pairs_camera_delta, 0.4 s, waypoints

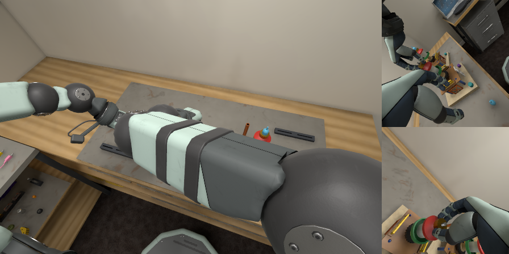R -7 13 520, 7 55 83, 45 -76 47, 19, tips 12 23 105, 20 53 105, 5 56 106, -8 36 47. L -159 44 551, 7 55 83, -99 -6 13, 51, tips 13 -8 105, 20 -71 106, 5 -71 105, -8 -34 56. Base. Camera 675, -7 -55 -83

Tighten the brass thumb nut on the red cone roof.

R: position x=+0 y=+1 z=+0 rotation rx=+0.1 ry=+1.4 rz=+2.1 grip=+1 thumb thumb_x=+0 thumb_y=-1 thumb_z=+0 index index_x=+0 index_y=+1 index_z=+0 middle middle_x=+0 middle_y=+1 middle_z=+0 ring ring_x=+0 ring_y=-1 ring_z=+1 | L: position x=+0 y=+0 z=-1 grip=+1 thumb thumb_x=+0 thumb_y=-1 thumb_z=+1 index index_x=+0 index_y=+0 index_z=+0 middle middle_x=+0 middle_y=+0 middle_z=+0 ring ring_x=+0 ring_y=+0 ring_z=-1 | base forward=+0 left=+0 turn_left=+0.0
